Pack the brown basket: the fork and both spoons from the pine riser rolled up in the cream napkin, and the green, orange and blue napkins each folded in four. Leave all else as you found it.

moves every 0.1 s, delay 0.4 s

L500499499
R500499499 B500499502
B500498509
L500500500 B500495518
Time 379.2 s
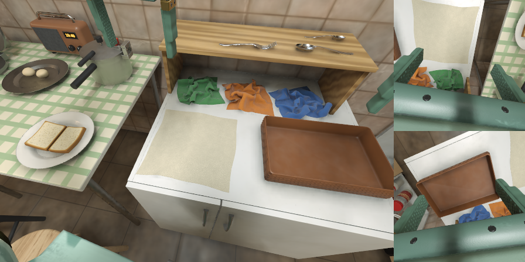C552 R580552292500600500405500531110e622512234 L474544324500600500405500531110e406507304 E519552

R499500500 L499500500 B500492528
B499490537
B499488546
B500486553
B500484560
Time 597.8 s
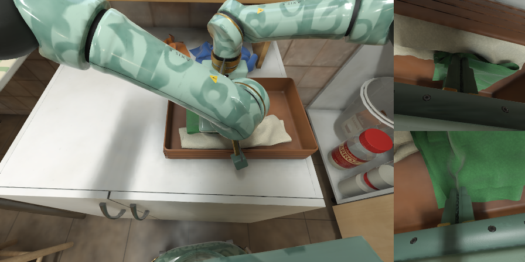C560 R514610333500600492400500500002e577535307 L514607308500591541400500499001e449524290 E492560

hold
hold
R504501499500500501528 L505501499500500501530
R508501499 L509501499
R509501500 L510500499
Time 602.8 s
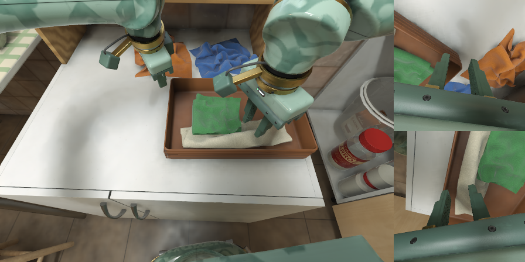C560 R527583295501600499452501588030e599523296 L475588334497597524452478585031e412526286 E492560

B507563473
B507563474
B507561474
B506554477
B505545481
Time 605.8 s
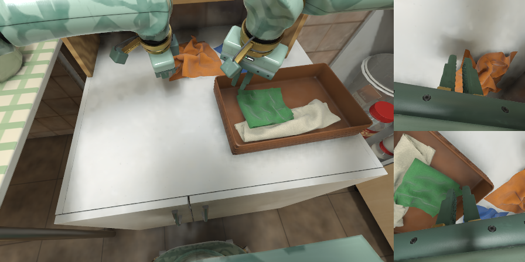C560 R523585328497598521409489540012e595521299 L476593345495595532469468589011e417532288 E492560

R495507533506484496500 L503506513503504502500
R495509535507484496500 L504508514503505502500
R495510534506487496500 L503509515502504502500
R495511531504490497500 L502509514502503502500
R496513526503493498500 L501508512502503501500
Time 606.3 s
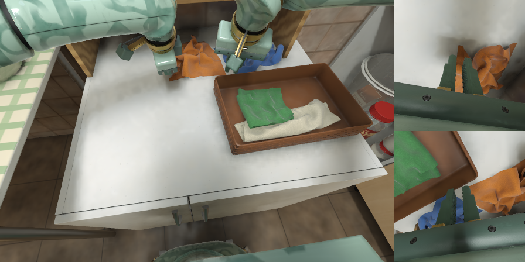C560 R520588345496595530401493509012e590522301 L478596351494593536477464590011e421535289 E492560

R497516522502495499500 L501508510501503501500
R497518519502497499500 L501508509501502501500
R498519517502498499500 L500509508
R498520512501498499500 L500510507501501500500
R499519508 L500510505
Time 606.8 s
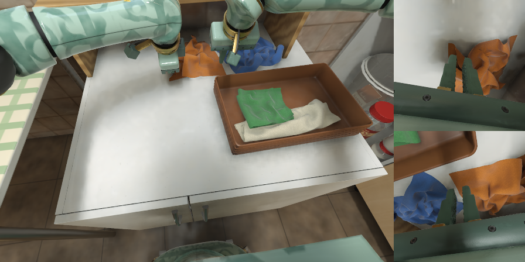C560 R518594361495593536401499489012e582526305 L479601359494592539484461591011e427540290 E492560

R500516504 L500509502
R500513501 L500508501
R500510500 L500508500
R500510499 L500508499
R500509500 L500507499
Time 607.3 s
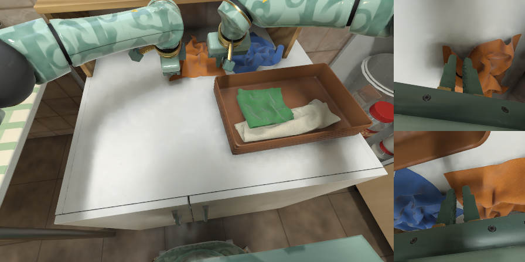C560 R517605369495593536401500485012e577533307 L479606363494592540486460591011e430544290 E492560

R499508500 L500506499
L500504500
R500502499
hold
hold
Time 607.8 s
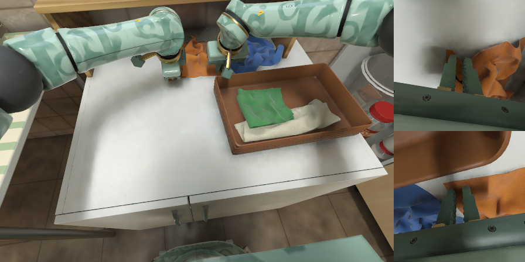C560 R517611369495593537401500485012e576537307 L479611363494591540486460590011e431547290 E492560

R500502499 L494503498
R498502499 L487503497
R496502499 L480502496
R495502498 L476502495
R494502498 L474502495
R492501498 L474502494e476496495
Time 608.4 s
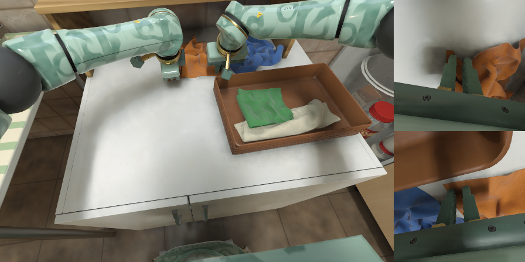C560 R516611369494593537401500485012e575538308 L478611363495591540486459590011e430547290 E492560

R491501498 L473502493
R490501498 L473501493
R489501497 L474501492
R488501497 L475501492
R486501496 L475501491
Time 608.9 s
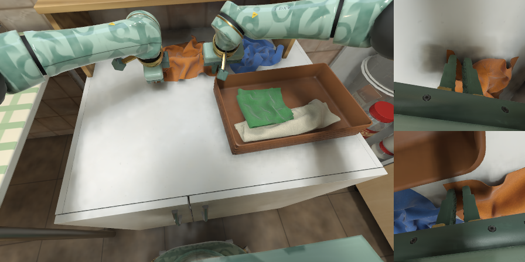C560 R514611369495593537401500485012e573538308 L467611360495591540486459590011e419546288 E492560

R485501495 L475501490
R484501493 L475501489
R482501492 L476501488
R481501491 L477501487
R481501490 L477501486
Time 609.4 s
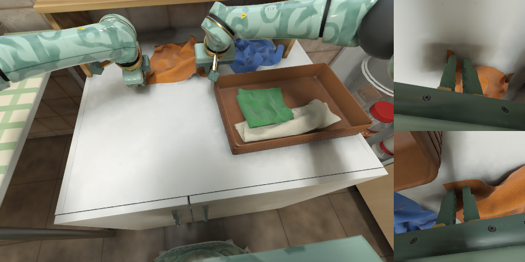C560 R508611367495593537401500485012e569538309 L454610356495591540486459590011e407545283 E492560

R481501488 L478501485
R481501487 L480501483
R483501484 L482501481e482495486
R485501480 L484501479
R488501477 L488501478
